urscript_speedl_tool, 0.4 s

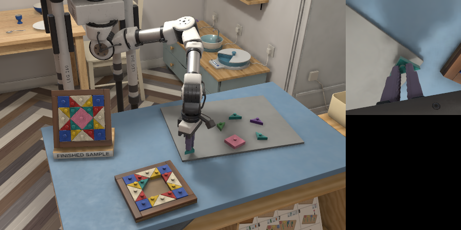R 73 881 1153, 0 100 0, -44 0 -90, 11. Base. Camera 936, 1 54 84, 100 -1 0

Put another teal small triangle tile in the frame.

speedl(in_tool([0.007, 0.179, -0.062, 0.00, 0.00, -0.06]), a=5)
rq_move(255)
set_base([0.000, 0.000, 0.000])
